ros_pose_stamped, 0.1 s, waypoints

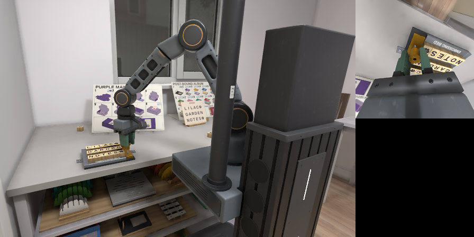R 311 338 808, -1 0 -100, -54 84 0, 25. Base. Camera -454 525 1119, 85 -47 -26, -48 -88 3
pose: {position: {x: 0.3109, y: 0.3379, z: 0.8085}, orientation: {x: 0.282, y: -0.959, z: 0.000, w: 0.004}}
gripper: {position: 0.0245}
base: {forward: 0.0000, left: 0.0000, turn_left: 0.000}

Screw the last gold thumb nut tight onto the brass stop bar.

pose: {position: {x: 0.3109, y: 0.3379, z: 0.7963}, orientation: {x: 0.280, y: -0.960, z: -0.005, w: 0.002}}
gripper: {position: 0.0175}
